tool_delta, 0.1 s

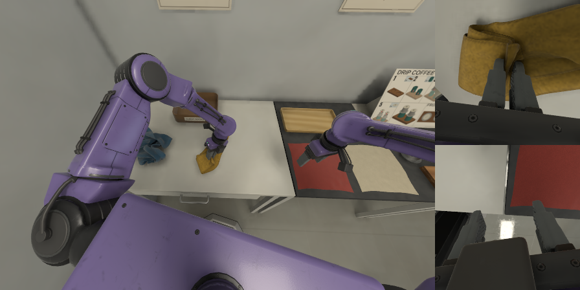R 360 515 250, 0 100 0, 97 0 23, 64. L -37 652 341, -32 93 -19, 80 37 47, 12. Base. Head 17 58. Camera 1474, 0 85 53, 100 0 0

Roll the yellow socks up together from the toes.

R500500500 L500502500507500500494 E499500
